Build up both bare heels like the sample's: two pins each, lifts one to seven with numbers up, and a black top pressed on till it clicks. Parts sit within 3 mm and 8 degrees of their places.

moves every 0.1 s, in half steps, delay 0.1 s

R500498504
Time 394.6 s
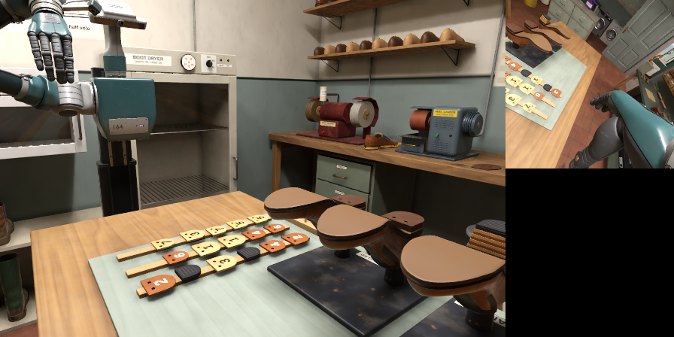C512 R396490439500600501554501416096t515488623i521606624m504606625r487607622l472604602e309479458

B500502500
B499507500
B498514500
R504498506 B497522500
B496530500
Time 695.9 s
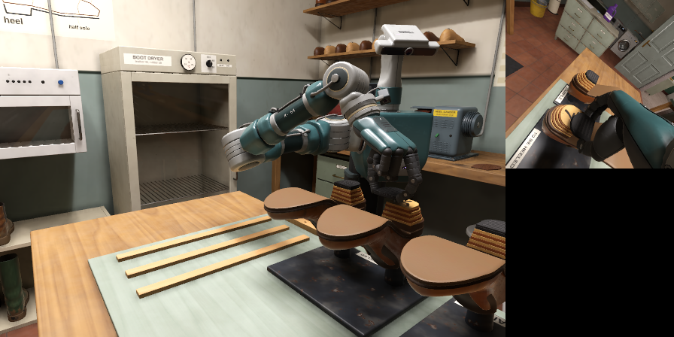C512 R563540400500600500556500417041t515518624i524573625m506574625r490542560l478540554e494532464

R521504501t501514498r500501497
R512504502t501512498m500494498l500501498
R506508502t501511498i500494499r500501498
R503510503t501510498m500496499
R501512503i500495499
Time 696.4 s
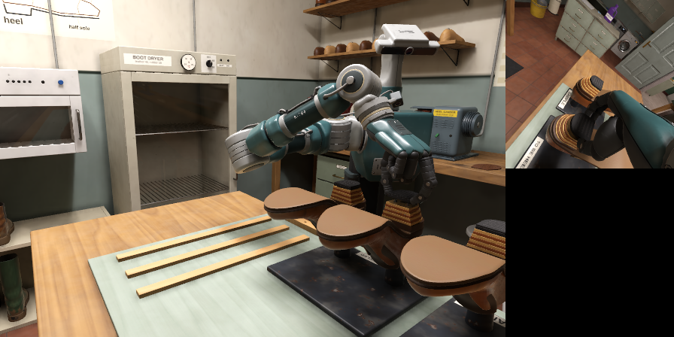C512 R568542399500600500556500417039t515519624i524573625m506573625r490543557l478542551e496533462

R501508503t500509499
R502504501
Rt501510499m500495499
Rt501511498
hold
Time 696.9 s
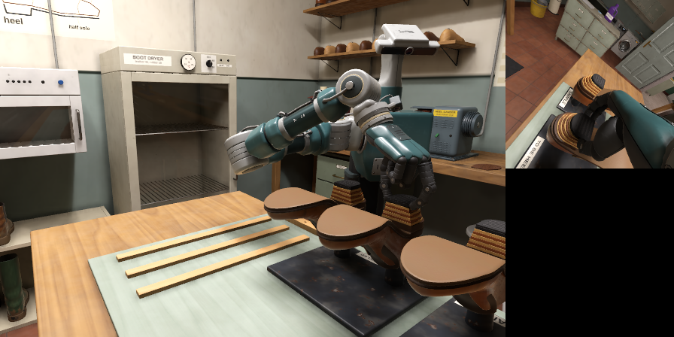C512 R568544399500600500556500417040t515519624i524573625m506574625r490543556l478542551e496533462

Rt500505500i500497500m500498500
Rt500499500i500499500m500499500
Rt500499500i500501500m500501500
Rt500499500i500502500m500502500
Rt500498500i500503500m500503500
hold
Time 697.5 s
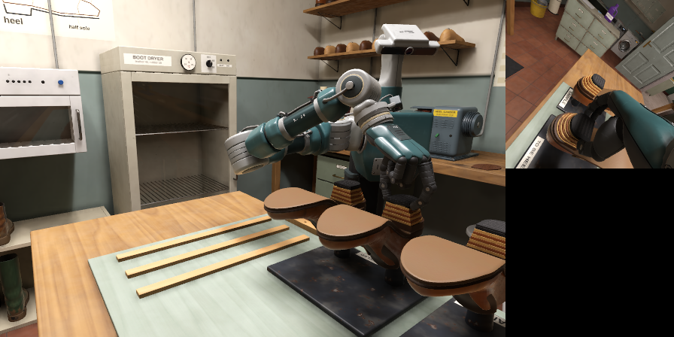C512 R568544399500600500556500417043t515517624i524575625m506575625r490543556l478542551e496533462

Ri500502500r500499502l500499501
Rm500501500r500498503
R503496503t501500500r500497504l500498505
R503490503t500501500r500499506l500499504
R501482503r500499505
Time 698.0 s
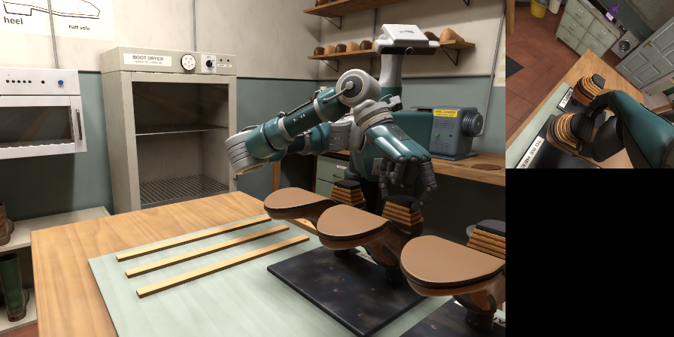C512 R568544399500600500556500417047t515515624i524577625m506578625r490541559l478540553e496533462

R500476500r500500504l500500502
R500478500
Rr500500502l501500502
hold
Rl500500502
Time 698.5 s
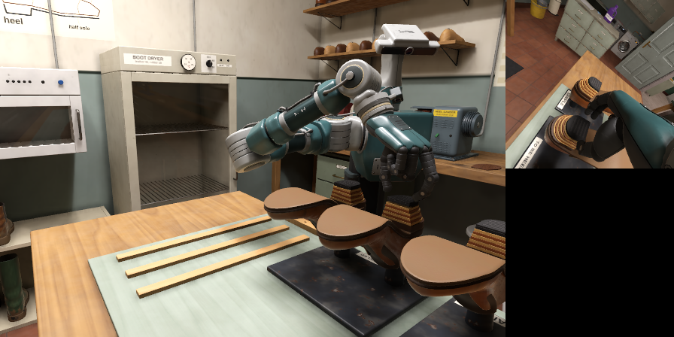C512 R568540399500600500556500417046t515516624i524577625m506578625r490540565l478540557e497532461

Ri499501500l500500501
Rt500506500i499494500m500494500l500499501
Rt500511500i500488500m500489500
Rt500509500i500491500m500491500
Rt501505499i500498499m500498499
Rt500501500i500498500m500498500
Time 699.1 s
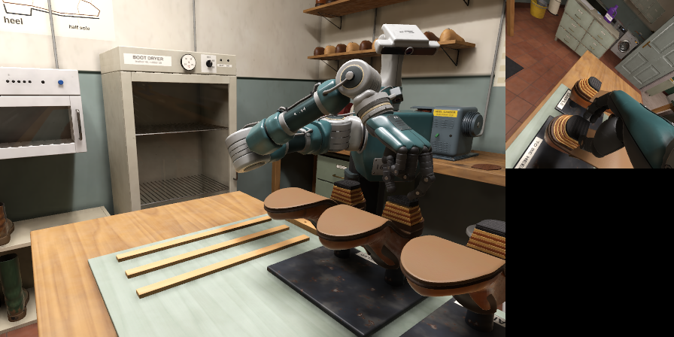C512 R567540399500600500556500417028t515525624i524568625m506568625r490540566l478539559e497532461

Rt500499500i500499500m500499500
Rt500504499i500496499m500496499r500500499
Rt500501500i500498500m500498500r499500500
Rt500502500m500499500
Rt500506499i499498500m500498499r500500499l500501499
Rt500499500i499500500m500499500r500500501l501500500
Rt500504499i500498499m500497499r500500499
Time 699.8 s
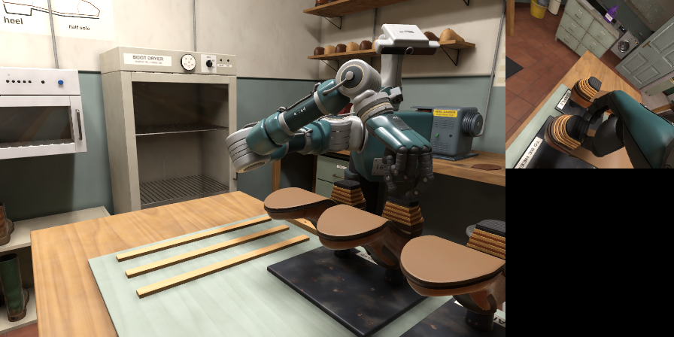C512 R567540399500600500556500417021t515529624i524565625m506565625r490540566l478539559e497532461

Rt500498501i501501500m500500501r500500501
Rt500503500i500499500m500499500r500500499
Rt501508498i500497499m500498499r500500498l500500498
Rt500499500i500501500m500501500r500500501l500500501
Ri500502501r500500501l500500501
Rm500502501
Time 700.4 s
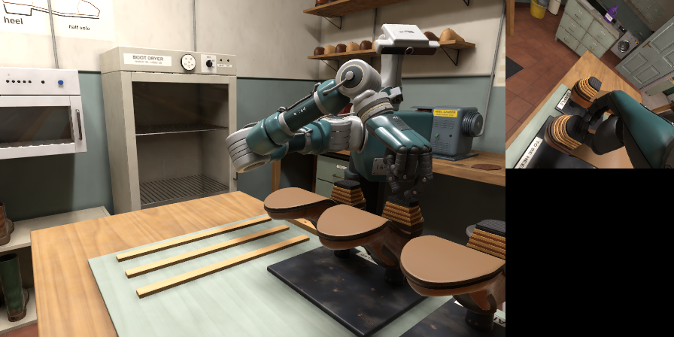C512 R567540399500600500556500417013t516534623i523562624m506563624r490540565l479539558e497532461

R501502503
R501508503
R502512501
R504514501
R503516503
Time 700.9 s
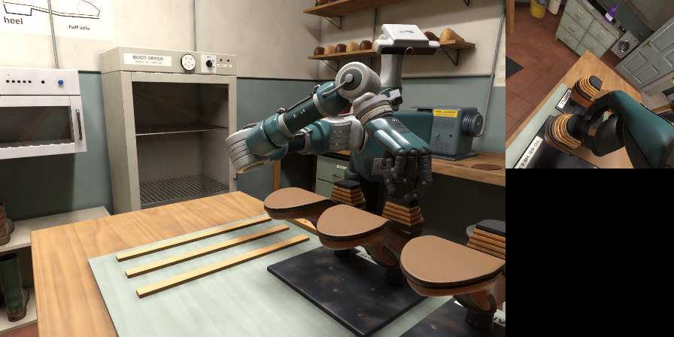C512 R567541399500600500556500417021t515529624i523565626m506565625r490540566l479539560e496532462

R503522503t500500501
R504526501
R504528501i501500500
R503530499
R503530499i501499500
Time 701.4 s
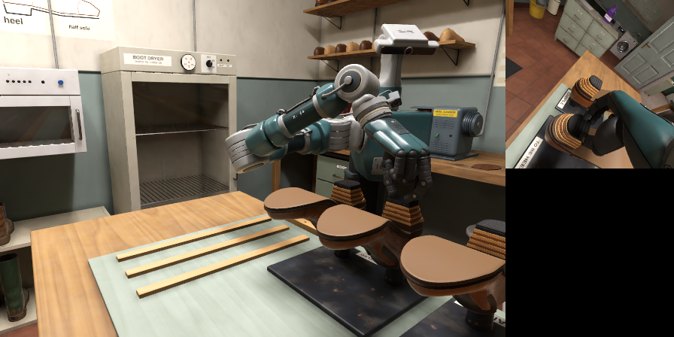C512 R567541400500600499556499417020t515530624i523565626m506565625r490540566l479539560e496533462

R503530499502500501500t501498501
hold
Ri500499500
R504520500t500491501i500506500m500507501
R504504501t501484501i500513500m500514501
R504494501t501478500i500519499m500519500
R503492503t501477500i499513499m500517499
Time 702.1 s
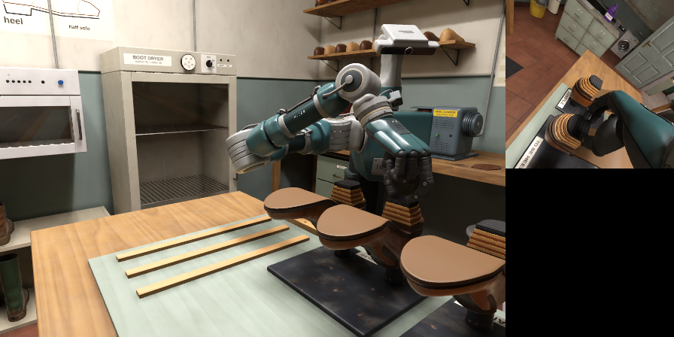C512 R567541399500600500556500417027t515527624i524570626m506570625r490540566l479539560e497533461

R502488505t500494500i499504500m500504500
Rt499503500i500498501m500497500
Rt499506500
Rt499504500i500498500
R502504501t500502500m500499500
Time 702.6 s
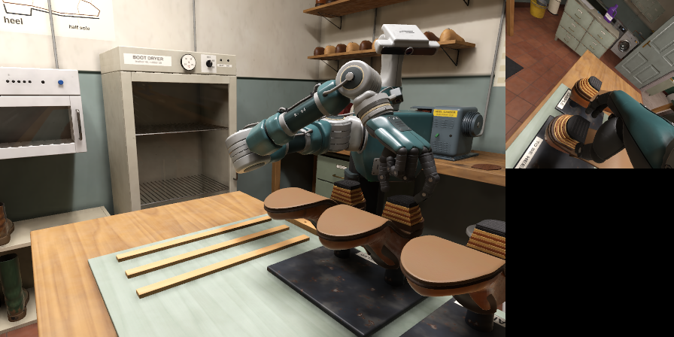C512 R567540399500600500556500417053t515512625i524580626m506581625r490540566l479539560e497532461

R501512503
R503518503
R503518503
R504512501
R502506501
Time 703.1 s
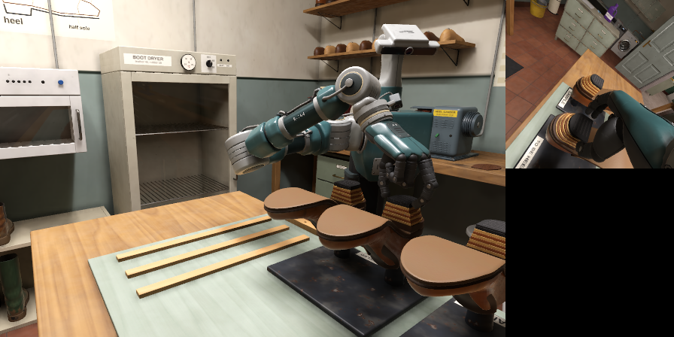C512 R567543399500600500556500417050t515514624i524579625m506580625r490540566l479539560e496534462

hold
hold
hold
Rt500505500i500495500m500495500
hold
Ri500495500m500495500
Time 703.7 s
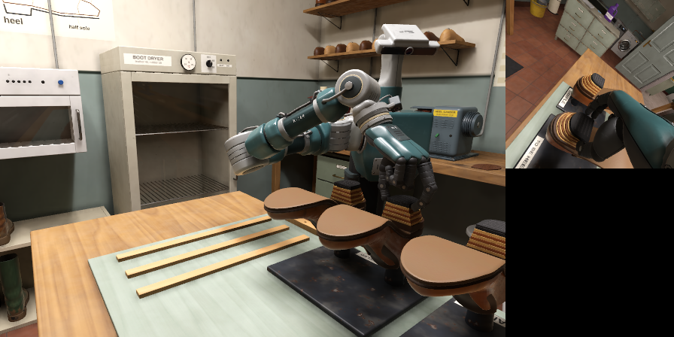C512 R567544399500600500556500417046t515516625i524577625m506577625r490540566l479539560e496534462

Ri500499500m500499500
Rt500507499i500497499m500498499r500500499l500500499
Rt501512498i500495499m500495499r500500497l501500497
Rt501514497i499494499m500494498
Rt501515497i499493499m500493498r500500497l501501497
R504496501i499492499r500500497l501500497
R504492501
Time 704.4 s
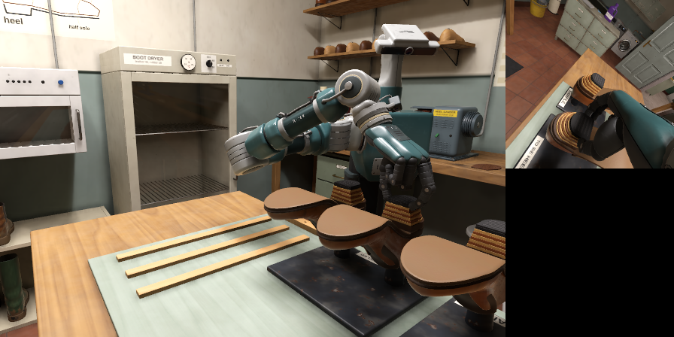C512 R567544399500600500556500417039t515520624i523574625m506574625r490540563l479539557e496534462

R503490503r500500497l500500498
Rt501513498i500494499l500500498
Rm500494499r500501497
Rt501512498l500501498
Rt501511498r500501498
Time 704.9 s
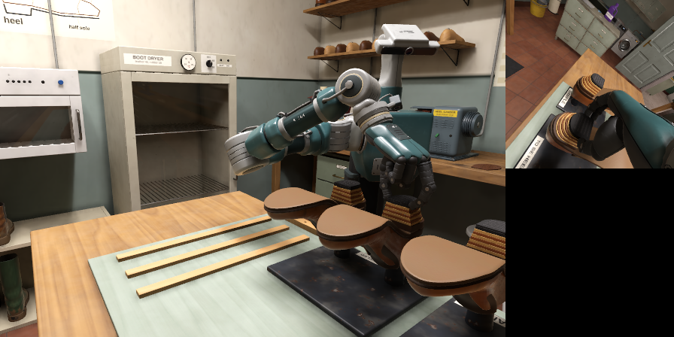C512 R567544399500600500556500417040t515519624i524574625m507574625r490540559l479539553e496534462

Rt500505499i500497499m500497499r500500499
Rt500501500i499500500m500500499r500499501l500499501
Rt500499500i500501500m500501500l500499501
Rt500499500i500502500m500502500
R502500501t500498500i500502500m500502500
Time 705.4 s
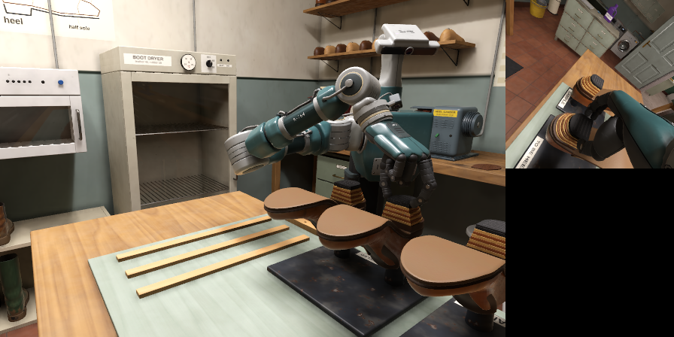C512 R568543399500600500556500417042t515518624i524575625m507575625r491540558l478539553e496533462

Rt500497500i500503500m500503500
Rt500492500i500508500m500508500r500500503l501500502
Rt500488500i500512500m500513500
Ri500510500m500510500l500500504
Rr500500502
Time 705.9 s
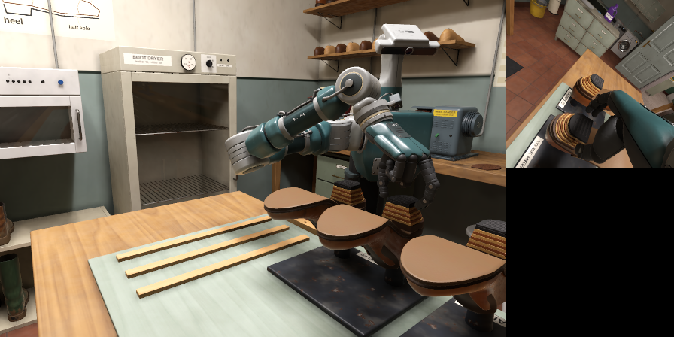C512 R567543399500600500556500417063t515508625i524586625m507587625r491539561l479539555e496533462

Ri500502500r500500502l500500503
Rr500500502
R501488503r500500502l500500502
R503470503
R502446507r500500502
R497428514
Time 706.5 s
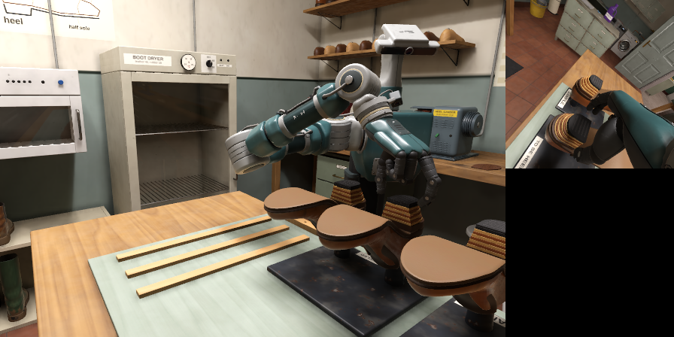C512 R567540399500600500556500417070t515504624i524589625m507589625r491539564l478539559e497532461

R490418528r499501501
R481416546e491458512
R475422555
R477430556
R481444546
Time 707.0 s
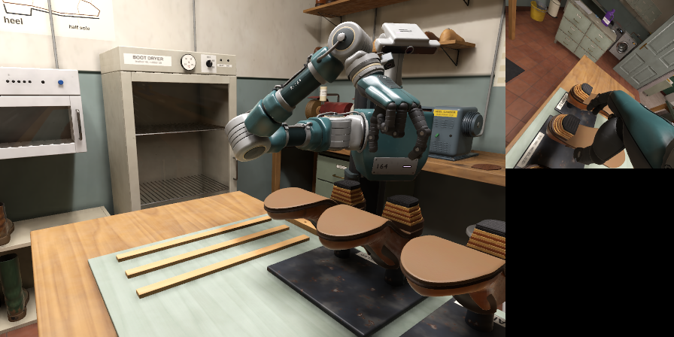C512 R563520407500600499556499417070t515504624i524589625m507589625r490540566l478539559e496523462

R488456534
R492472523
hold
hold
hold
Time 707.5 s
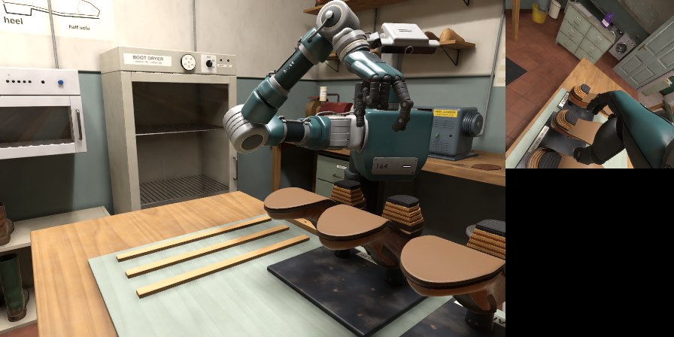C512 R560510415500600500556500417070t515504624i524589625m507589625r490540566l478539559e495518464

hold
hold
hold
hold
hold
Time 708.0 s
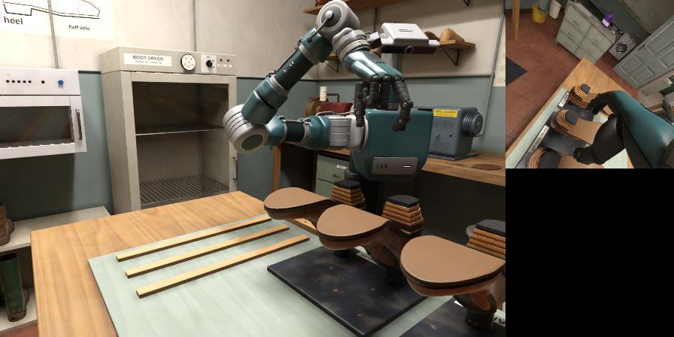C512 R560510415500600500556500417070t515504624i524589625m507589625r490540566l478539559e495518464

hold
hold
hold
hold
hold
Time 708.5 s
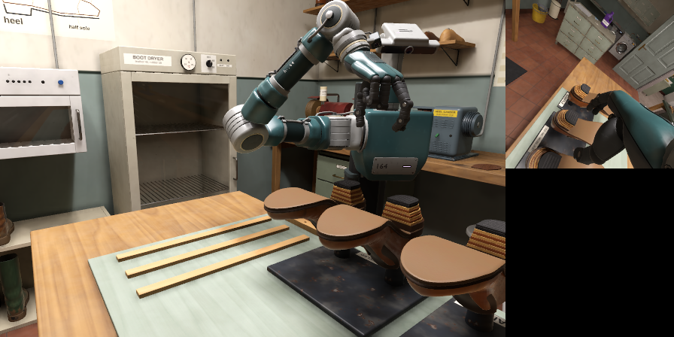C512 R560510415500600500556500417070t515504624i524589625m507589625r490540566l478539559e495518464

done
